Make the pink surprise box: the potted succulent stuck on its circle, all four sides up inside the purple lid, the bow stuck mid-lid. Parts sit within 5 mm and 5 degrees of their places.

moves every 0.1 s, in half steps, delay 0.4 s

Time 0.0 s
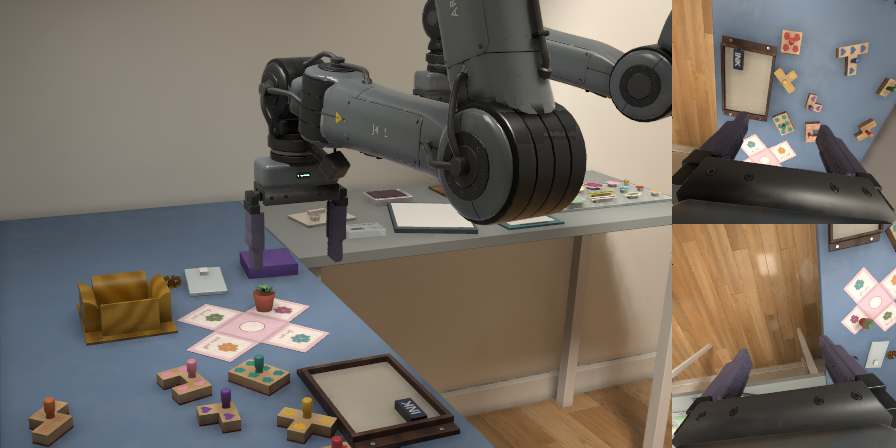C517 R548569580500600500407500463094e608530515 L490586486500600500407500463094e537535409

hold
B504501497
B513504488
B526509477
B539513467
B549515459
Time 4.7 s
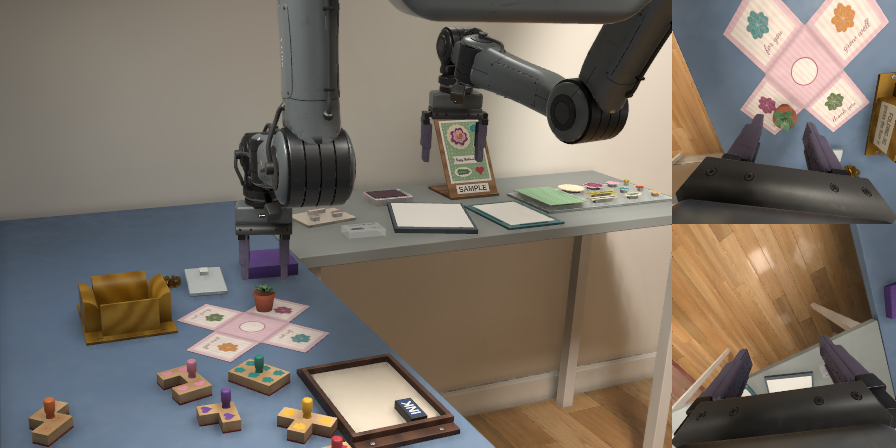C517 R561584631500600500400500494094e598545550 L473624575500600500400500494056e495555489

L501500497
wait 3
L500514500501500502497
L500528500
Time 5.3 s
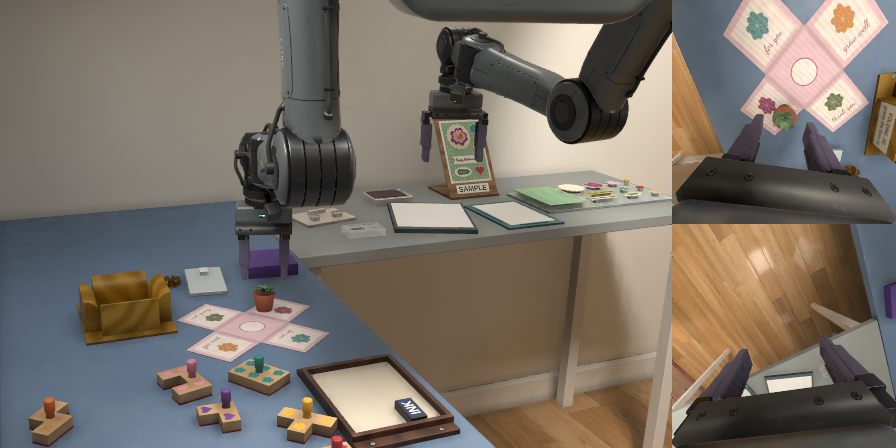C517 R561584631500600500400500494094e598545550 L473624575500600500400500494056e495555488

L500536500
L501536502
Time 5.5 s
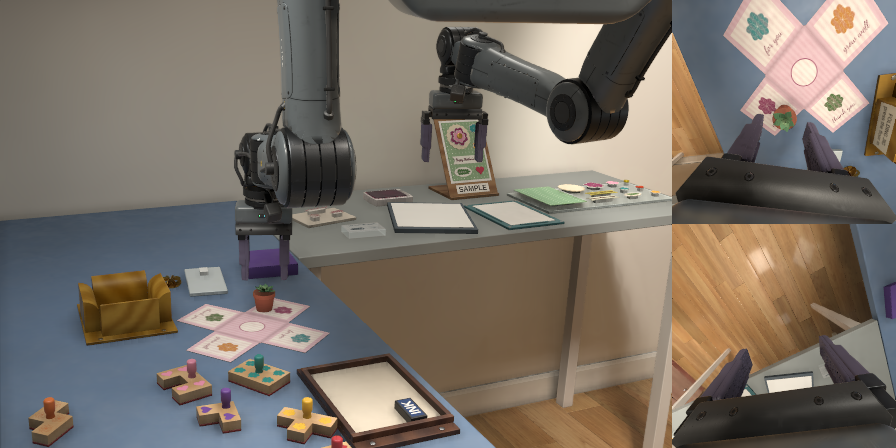C517 R561584631500600500400500494094e598545550 L473624575500600500400500494056e495555488

L500532500502500499496
L499524498
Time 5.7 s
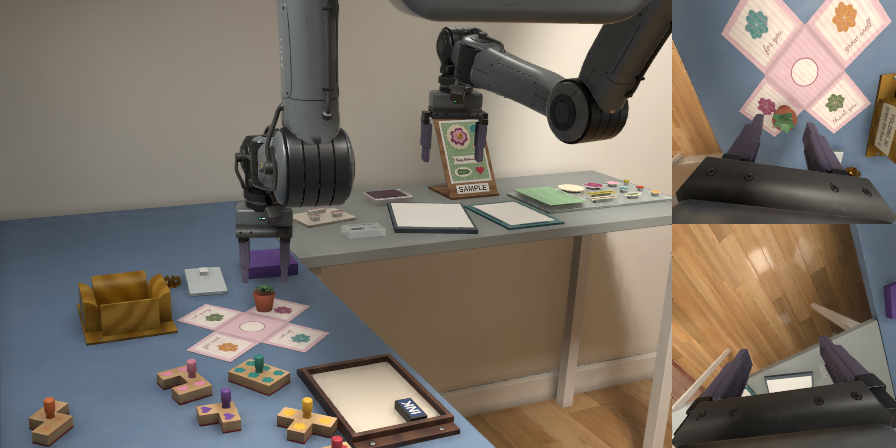C517 R561584631500600500400500494094e598545550 L473627575499600500400499494056e495555488

L500514500500500500497
hold
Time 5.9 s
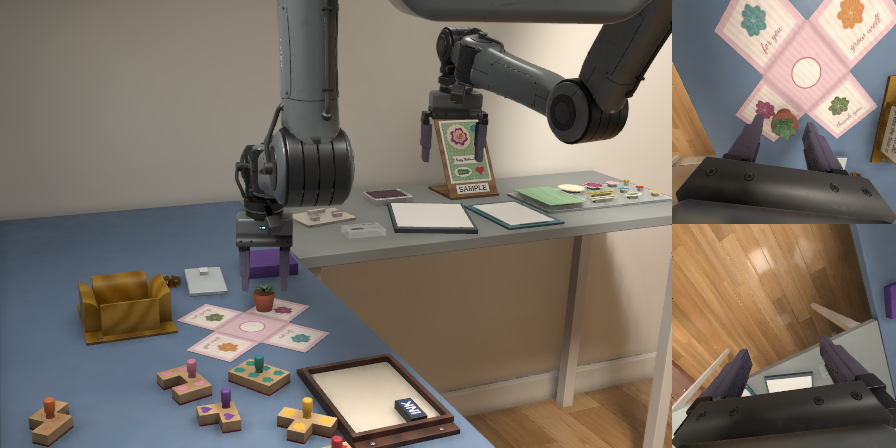C517 R561584631500600500400500494094e598545550 L473631575499600500400499494053e495555489

L501500502500500500497
L500498500
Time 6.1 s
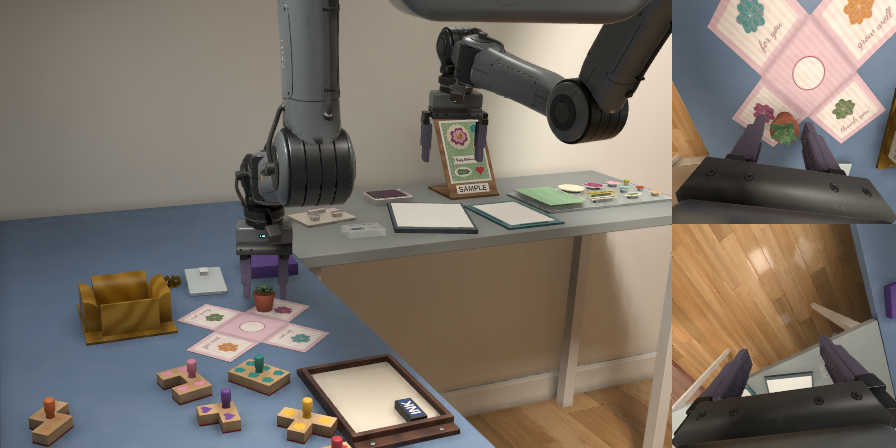C517 R561584631500600500400500494094e598545550 L473634575500600500400500494051e495555490

L500498500500500500497
hold
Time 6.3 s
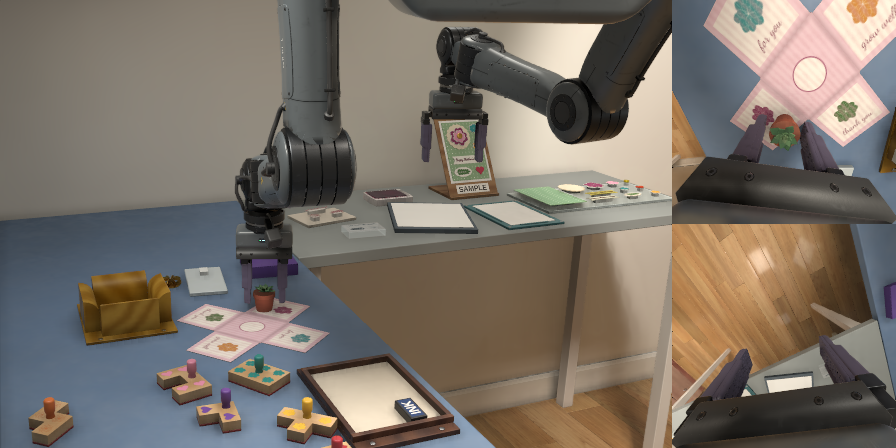C517 R561584631500600500400500494094e598545550 L473635575500600500400500494048e495555490

L500500500500500500497
hold
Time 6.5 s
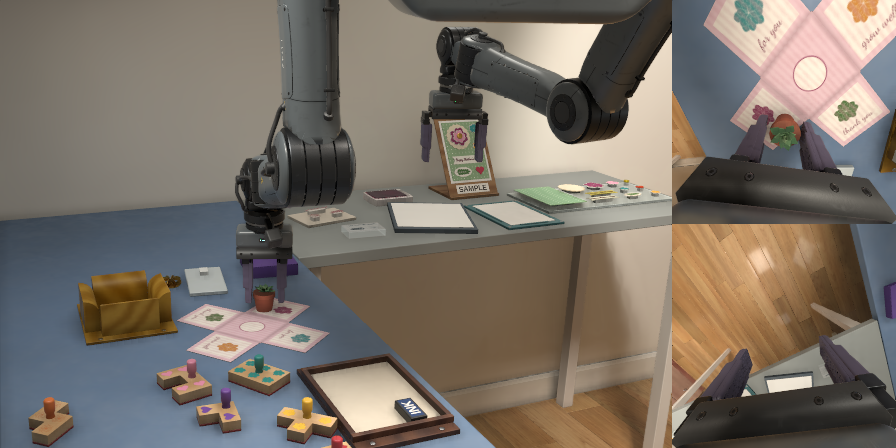C517 R561584631500600500400500494094e598545550 L473635575500600500400500494045e495555490

L500500500500500500497
hold
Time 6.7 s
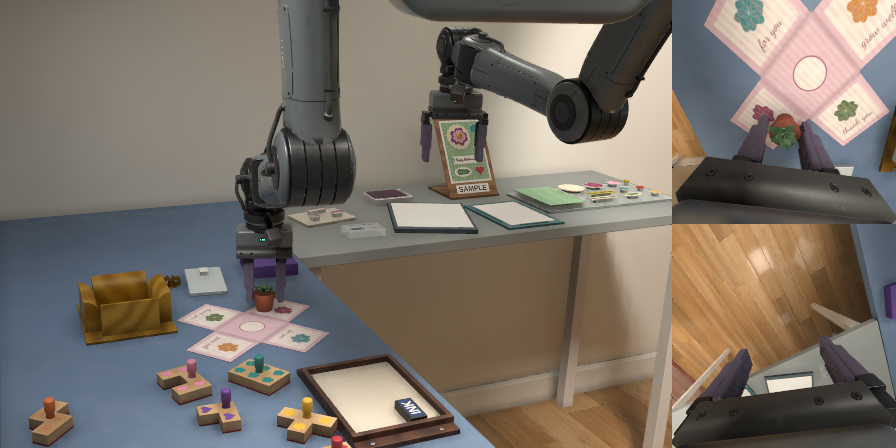C517 R561584631500600500400500494094e598545550 L473635575500600500400500494043e495555490

hold
hold
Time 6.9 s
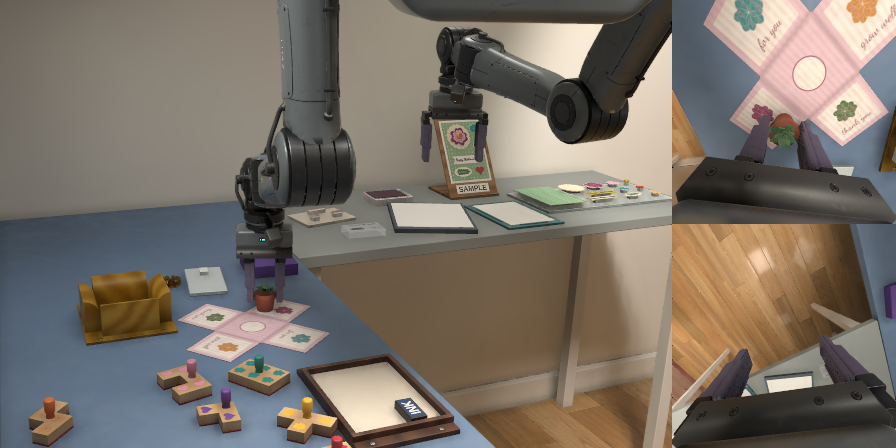C517 R561584631500600500400500494094e598545550 L473635575500600500400500494040e495555490

hold
L497498502501500486500
L496496500502500476500
L502498499501500481500
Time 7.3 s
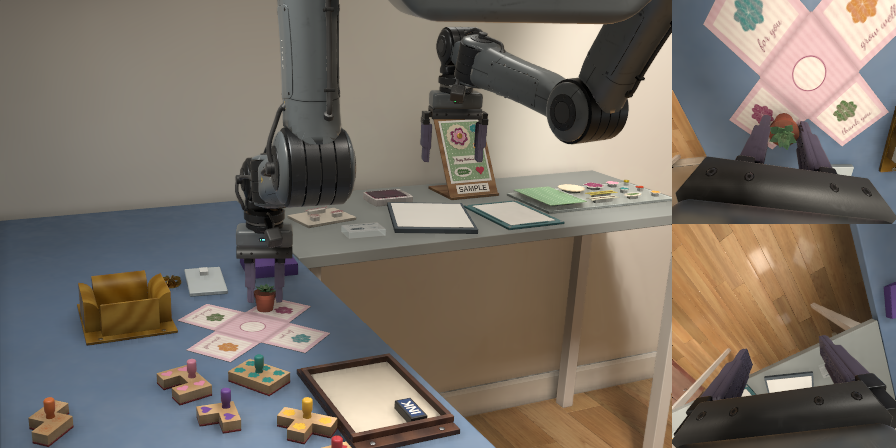C517 R561584631500600500400500494094e598545550 L473635575500600500400500494038e495555490

L499496498500500496500
L497482499499500514500
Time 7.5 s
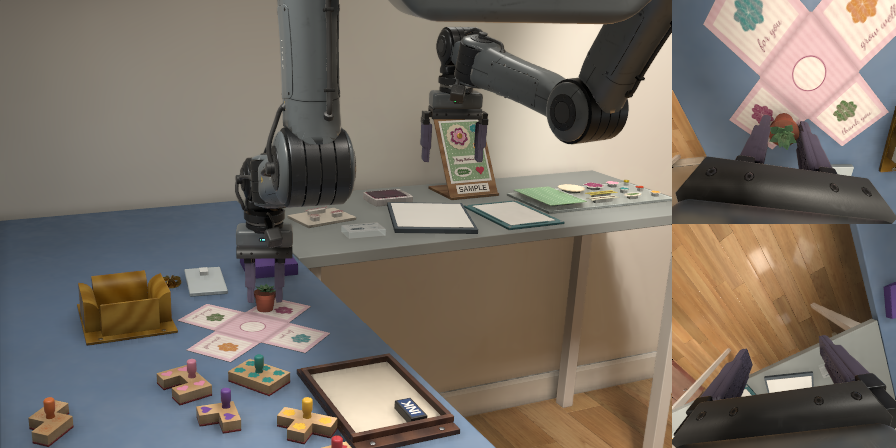C517 R561584631500600500400500494094e598545550 L473635575501600500400501495038e495555490

L502472499498500524500
L505480497498500517500
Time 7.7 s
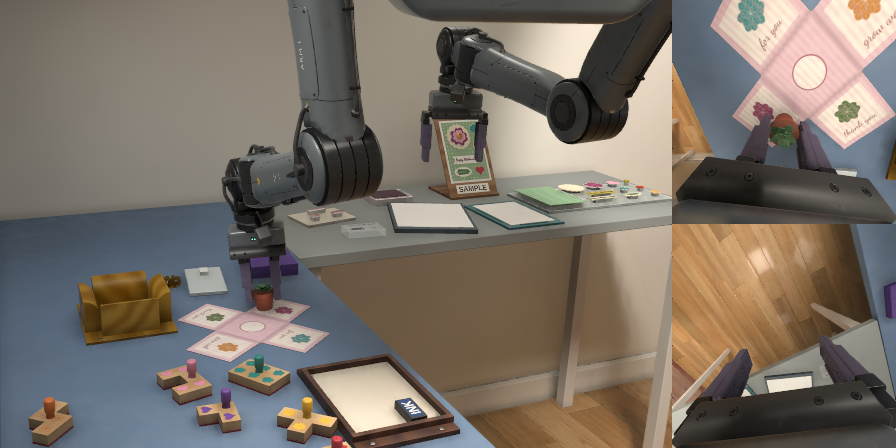C517 R561584631500600500400500494094e598545550 L473634575511599501401511494038e503555495

hold
hold
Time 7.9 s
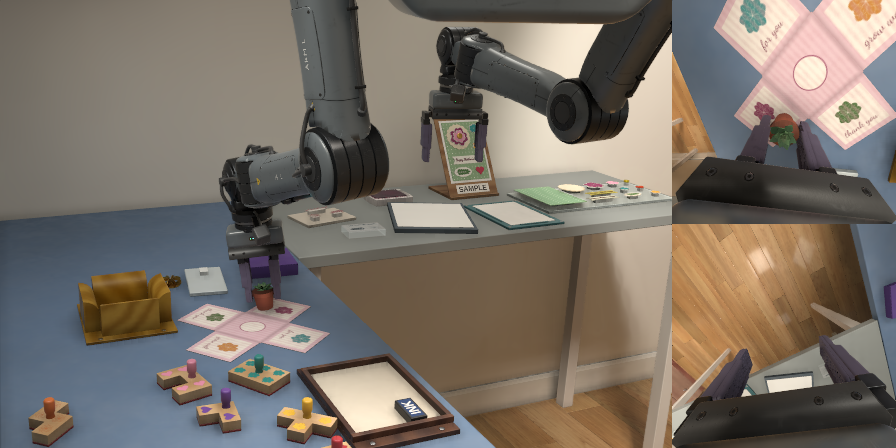C517 R561584631500600500400500494094e598545550 L473633575510599501401510494038e505555496

L500500500
hold
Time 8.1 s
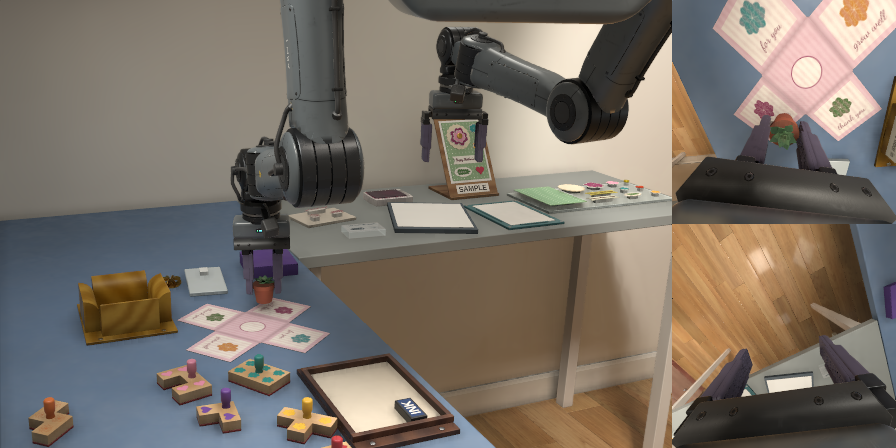C517 R561584631500600500400500494094e598545550 L473630575501600500400501494038e497555490

hold
hold
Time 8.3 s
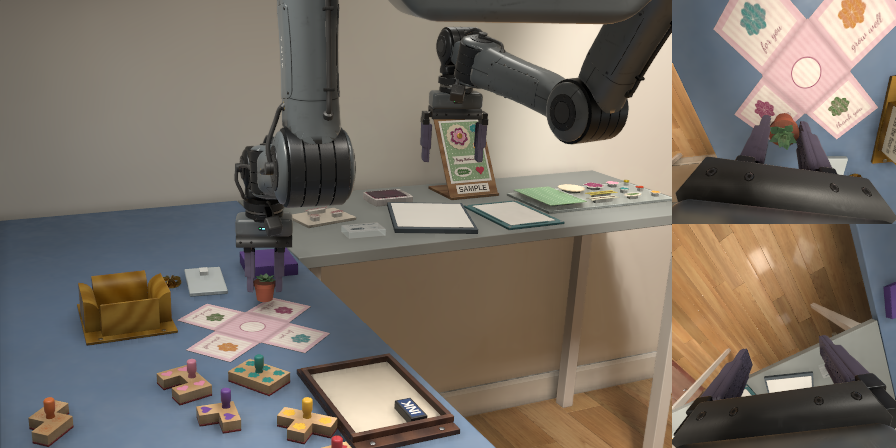C517 R561584631500600500400500494094e598545550 L473630575500600500400500494038e495555489

L495490475
L490482448
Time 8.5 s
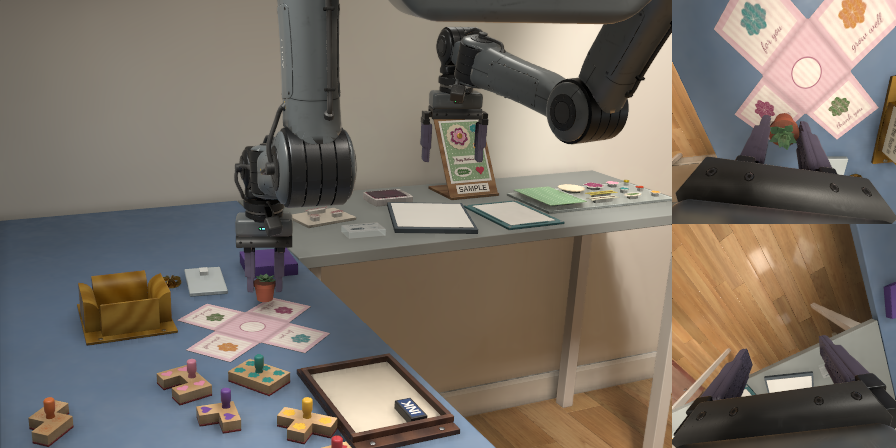C517 R561584631500600500400500494094e598545550 L473630575500600500400500494038e495555489

L486492425
L484506421
L489520442
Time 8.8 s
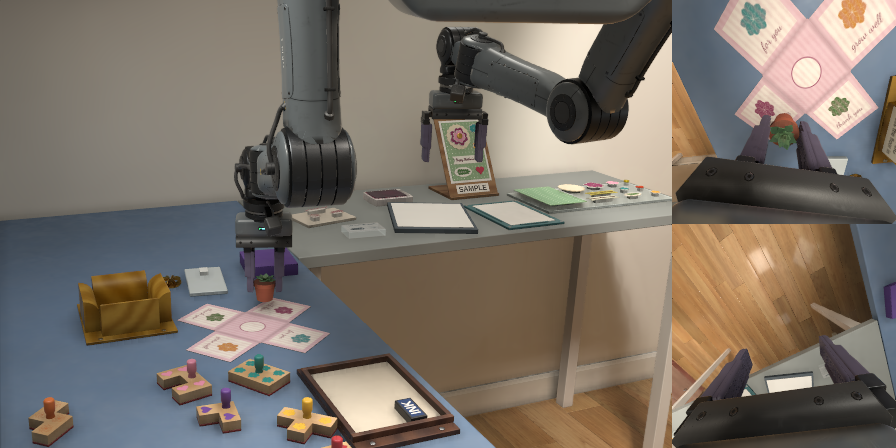C517 R561584631500600500400500494094e598545550 L473630575500600500400500494038e495555489

L496526470
L498518489
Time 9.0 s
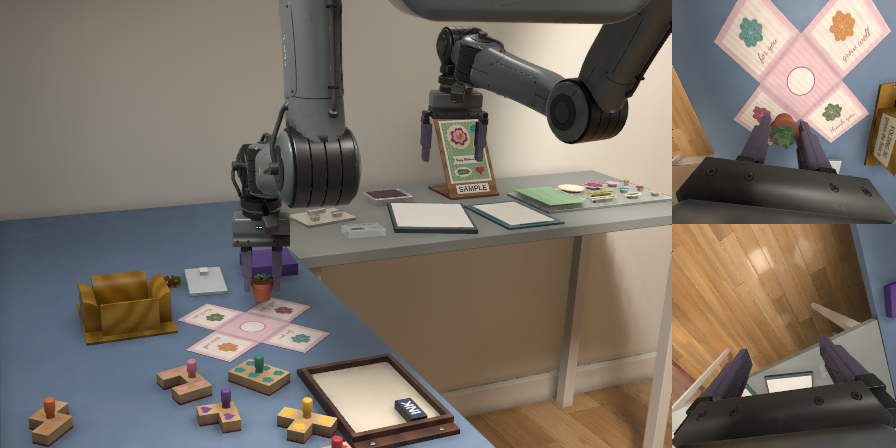C517 R561584631500600500400500494094e598545551 L472628569500600500400500494038e497554484

hold
hold
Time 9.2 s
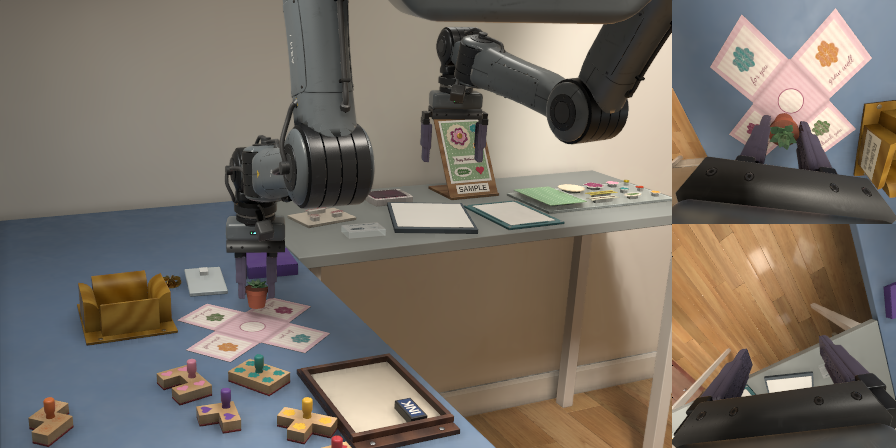C517 R561584631500600500400500494094e598545550 L470628560500600500400500494038e501552478

L500500500
hold
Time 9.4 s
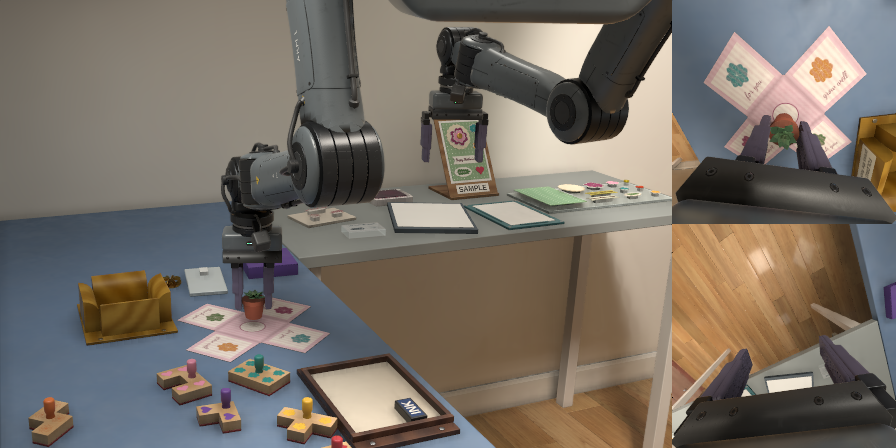C517 R561584631500600500400500494094e598545550 L470631557500600500400500494038e502551476

hold
L498508501
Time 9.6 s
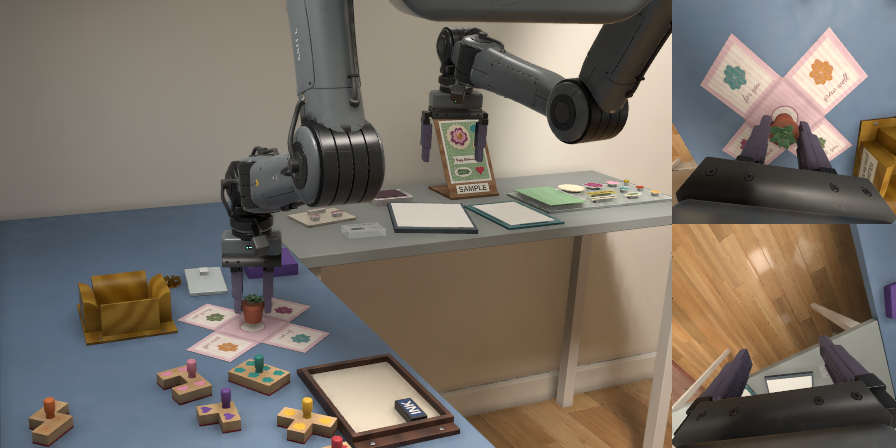C517 R561584631500600500400500494094e598545550 L470632556500600500400500494038e502551476

L498514501
L498514501
L500512500
L499508498
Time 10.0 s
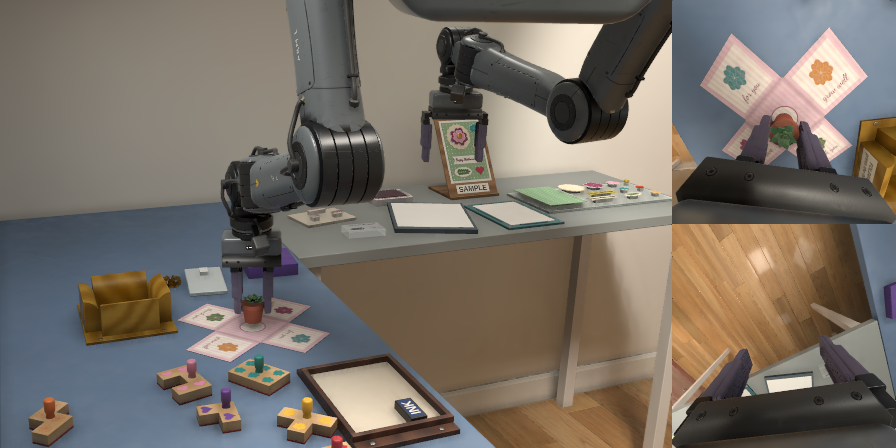C517 R561584631500600500400500494094e598545550 L470632556500600500400500494038e502551476

hold
L500500500
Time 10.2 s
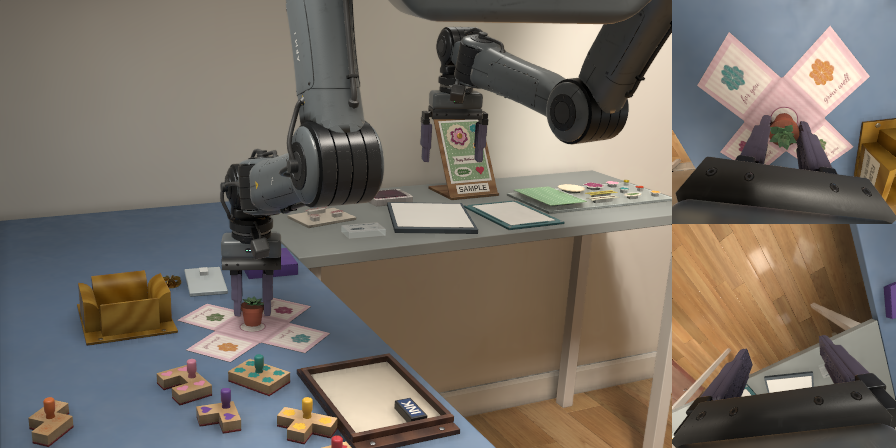C517 R561584631500600500400500494094e598545550 L470634556500600500400500494038e502551476

L500498500
L500496500
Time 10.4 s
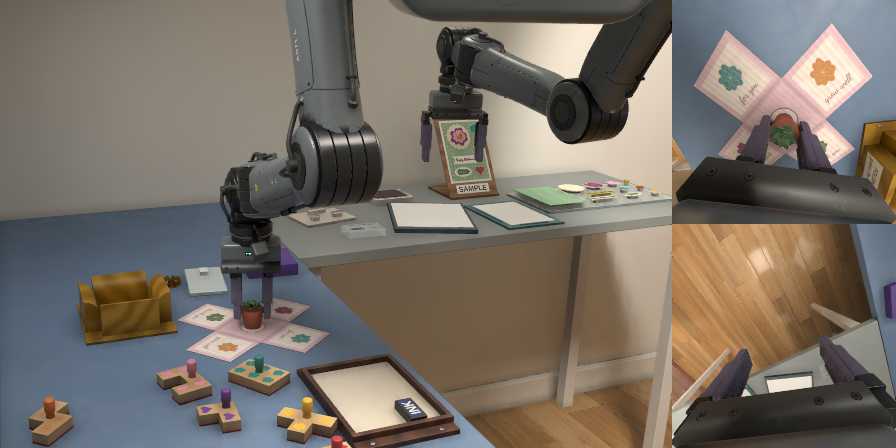C517 R561584631500600500400500494094e598545550 L469635556500600500400500494038e502551477

L500490500
L500476500
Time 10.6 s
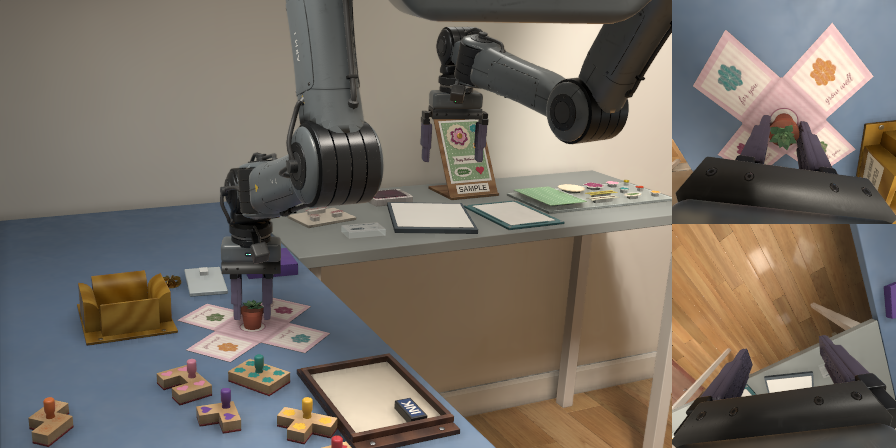C517 R561584631500600500400500494094e598545550 L469635556500600500400500494038e502551477

L500466500
L500474500
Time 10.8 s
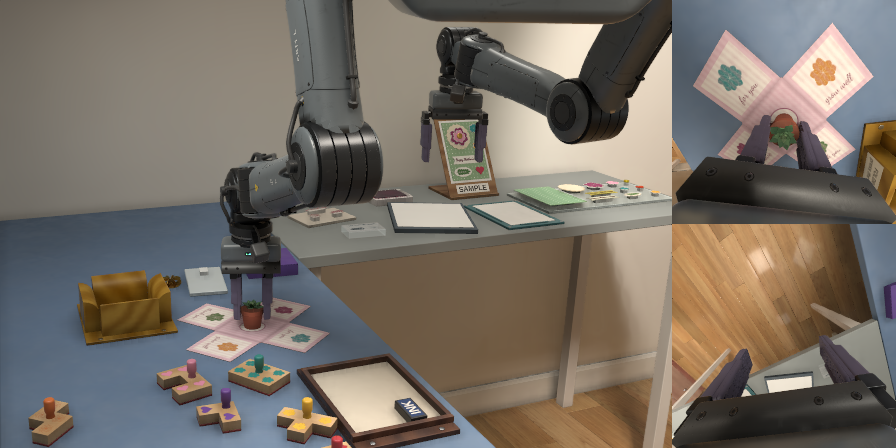C517 R561584631500600500400500494094e598545550 L469635556500600500400500494038e502551477

hold
L500498500
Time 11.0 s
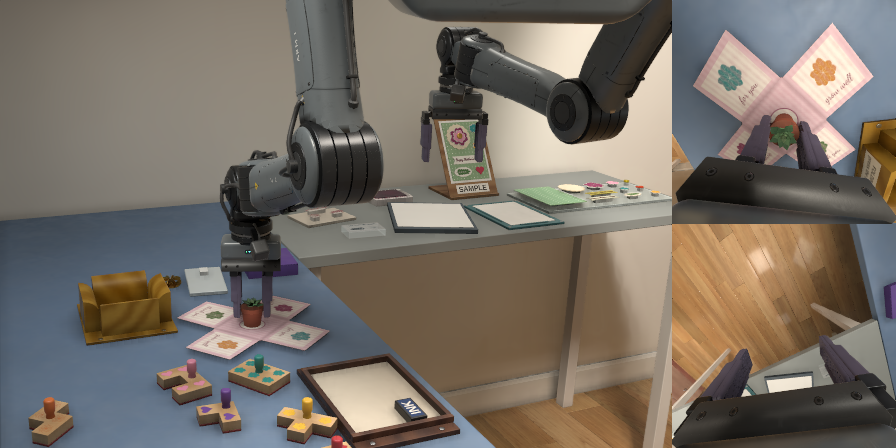C517 R561584631500600500400500494094e598545550 L469633556500600500400500494038e502551476

hold
hold
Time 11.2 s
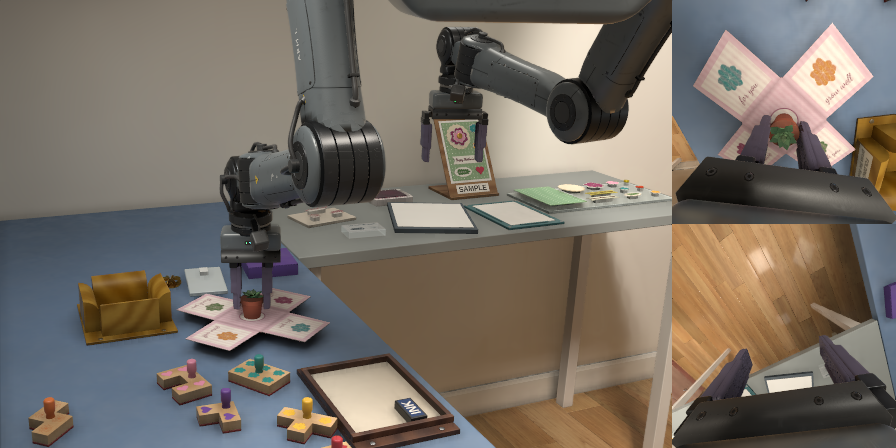C517 R561584631500600500400500494094e598545550 L469629556500600500400500494038e502551476

hold
L500474500
L497448499500498500500
L489428502500496500500
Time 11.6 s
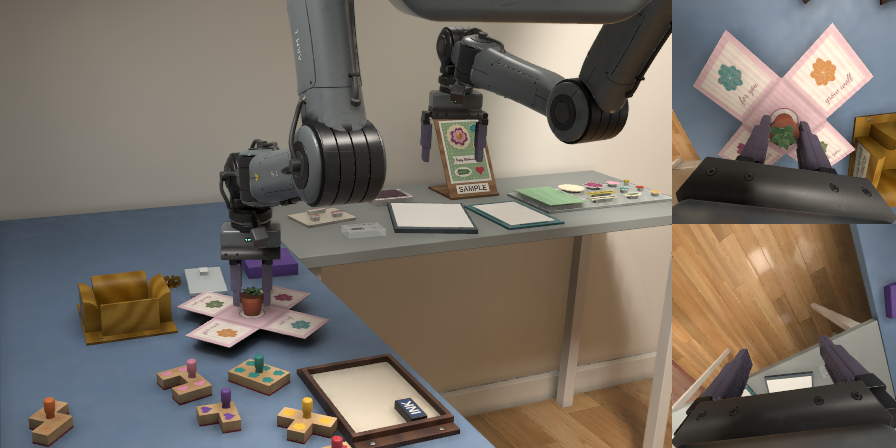C517 R561584631500600500400500494094e598545550 L469629556500600500400500494038e503551475

L477420504500490500500
L456438505500480500500
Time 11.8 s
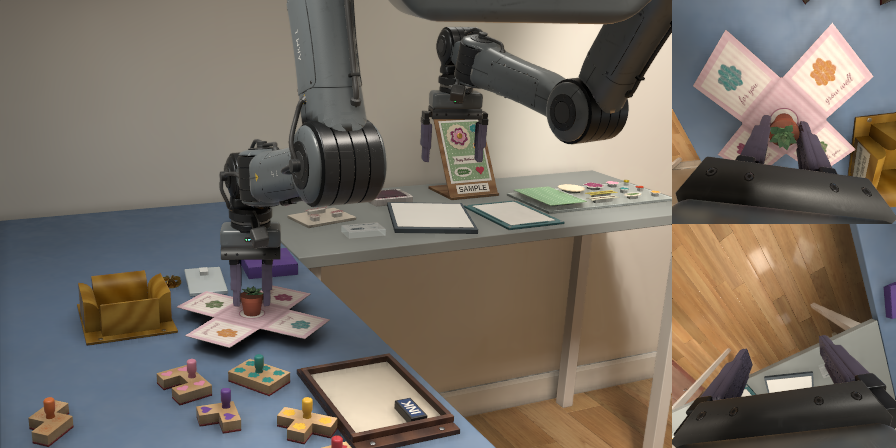C517 R561584631500600500400500494094e598545550 L469628556500600500400500494038e503551475

L439468506500470500500
L431490508500466500500
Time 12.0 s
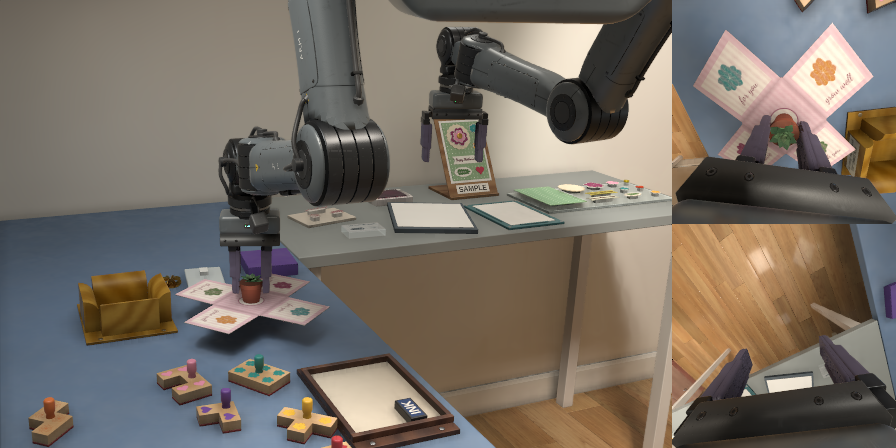C517 R561584631500600500400500494094e598545550 L469621556500600500400500493038e503550474

L427498510500466500500
L424500510498466501500
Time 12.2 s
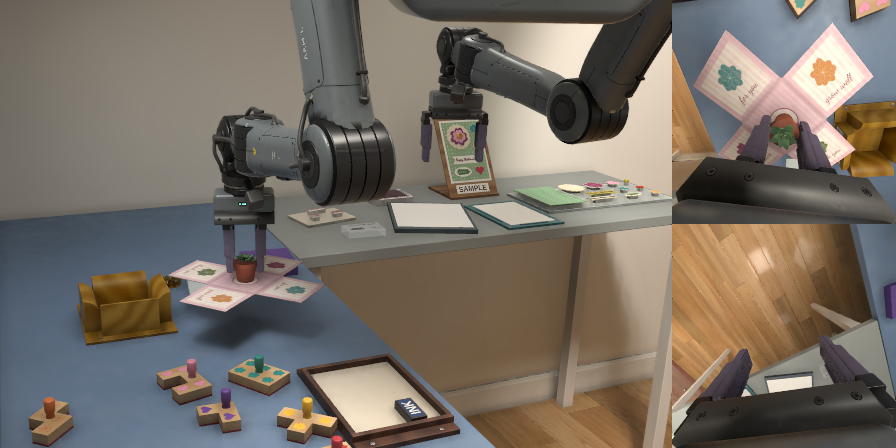C517 R561584631500600500400500494094e598545550 L466612557500600501401500488038e505550475

L423500508498466501500
L423500508500466500500
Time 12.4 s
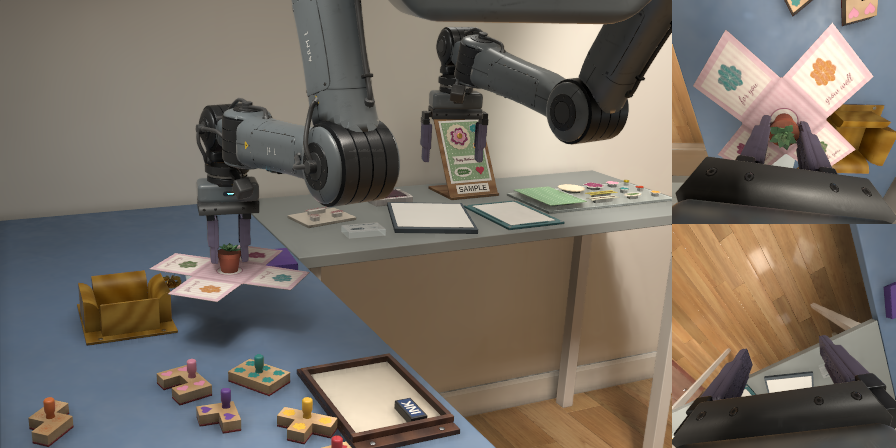C517 R561584631500600500400500494094e598545550 L458610557500600501403500476038e506551479

L429500509500466500500
L431502508499466503500
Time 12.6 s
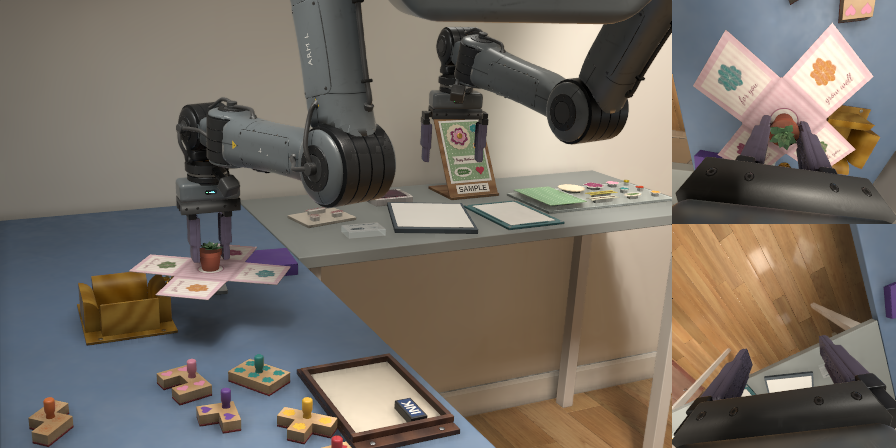C517 R561584631500600500400500494094e598545550 L450610559501600501407501464038e505553485

L434504506499466503500
L443506506500466500500
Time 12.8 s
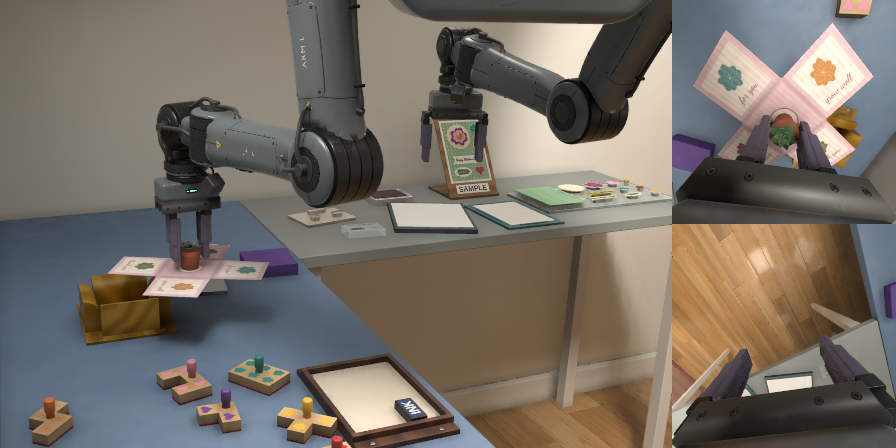C517 R561584631500600500400500494094e598545550 L442610559500600500412500452038e502554490

L450508506500468500500
L451514508500476500500
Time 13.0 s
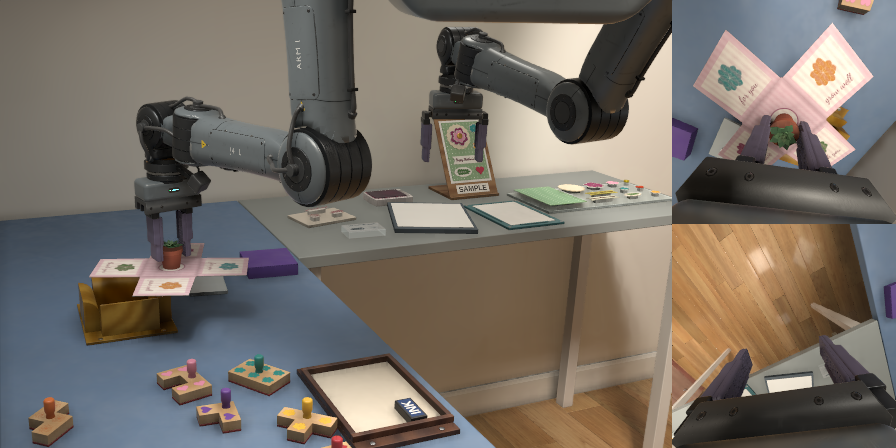C517 R561584631500600500400500494094e598545550 L434610561501600500419501441038e499556495

L452520505501486502500
L465526504501494502500
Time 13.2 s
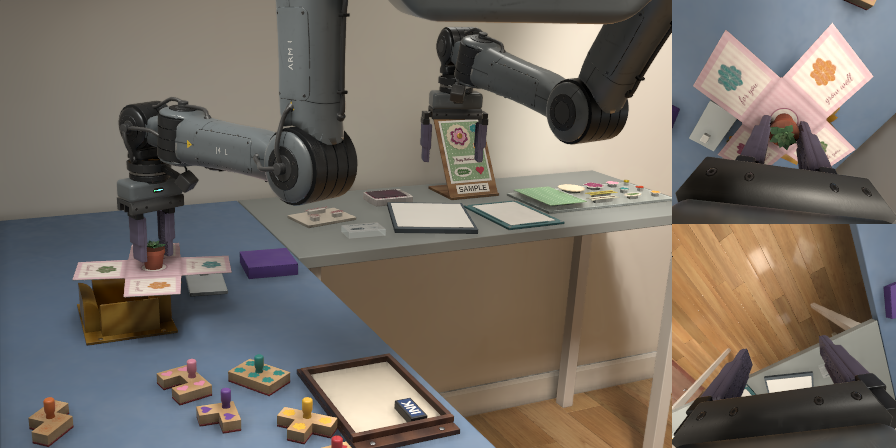C517 R561584631500600500400500494094e598545550 L427611561500600500428500431038e494556499

L482526501
L494516501
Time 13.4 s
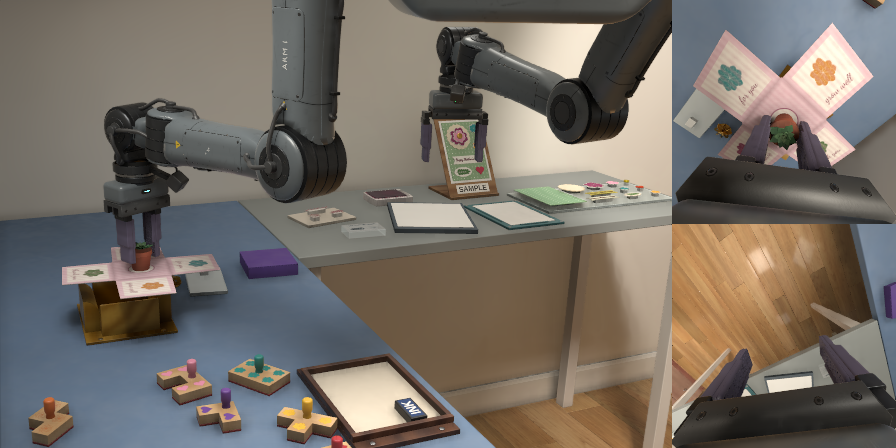C517 R561584631500600500400500494094e598545550 L422612562500600500436500423038e491556502

L497506499
hold
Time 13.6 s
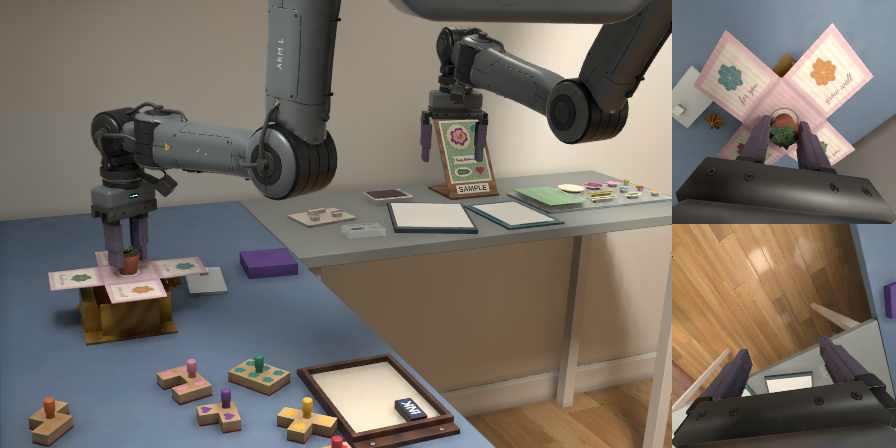C517 R561584631500600500400500494094e598545550 L417614562500600500440500420038e488556506

L500500500
hold
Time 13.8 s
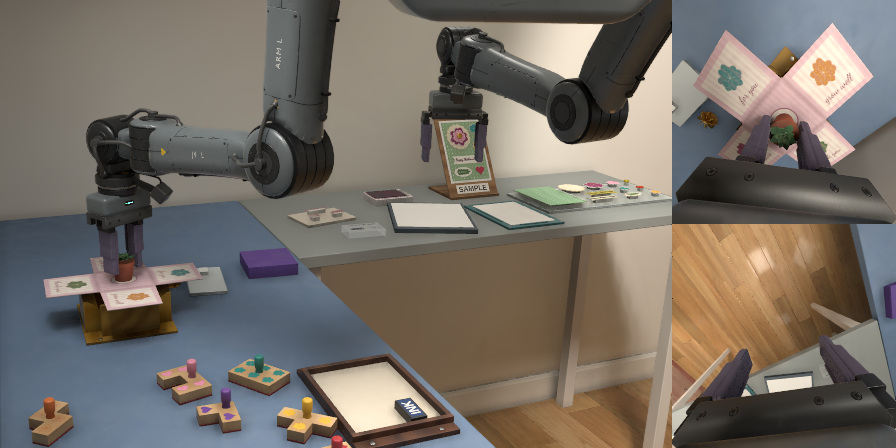C517 R561584631500600500400500494094e598545550 L415617563500600500440500420038e487556507

hold
L499506503
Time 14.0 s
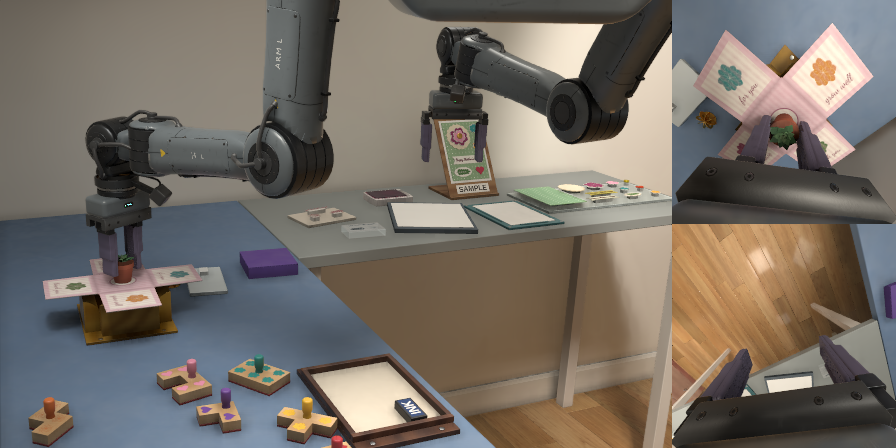C517 R561584631500600500400500494094e598545550 L415618563500600501440500420038e487556508

L500512504
L500514504
L501512502500500500508
L500506500
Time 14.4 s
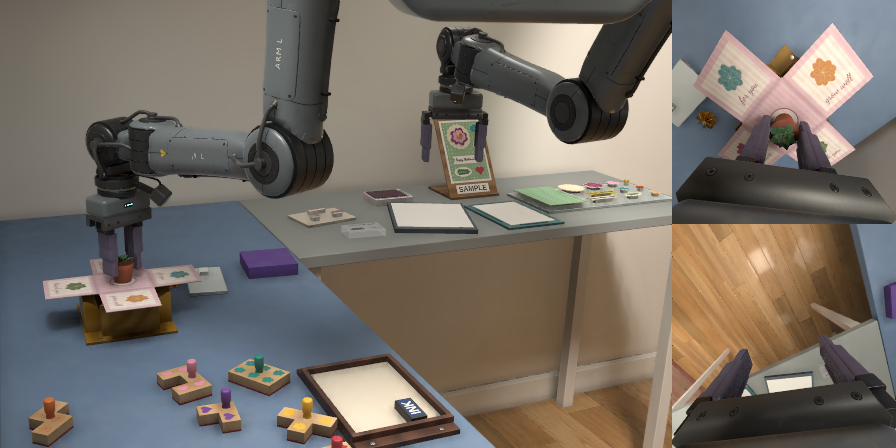C517 R561584631500600500400500494094e598545550 L415618563500600500440500420038e487556508

hold
hold
